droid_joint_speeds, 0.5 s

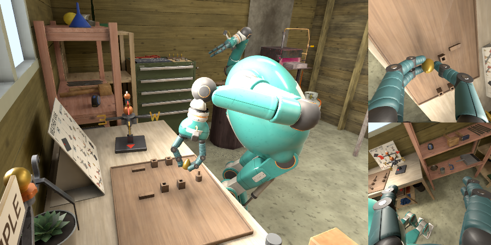R joints 57 74 72 140 -55 112 -38, 285 -295 361, 70 51 -50, 48 -85 -21, 126, tips 0 -75 146, 12 74 147, -12 74 147. L joints -44 58 82 118 -93 92 2, 196 629 122, 16 16 -97, 96 20 19, 15, tips 0 15 145, 12 -16 146, -12 -18 146. Torso joints 349. Base. Camera 20 1261 525, 26 -89 -37, -96 -29 2

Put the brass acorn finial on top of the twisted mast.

[0.00, 0.00, 0.00, 0.00, 0.00, 0.00, 0.00, 0.00, 0.000, 0.000, 0.000, 0.000, 0.000, 0.000, 0.000, 0.000, 0.000, 0.09, 0.39, 0.29, 0.34, -0.05, 0.08, 1.60, 1.00, 0.000, 0.000, 0.000, 0.000, 0.000, 0.000, 0.000, 0.000, 0.000, 0.000, 0.000, 0.000, 0.000]
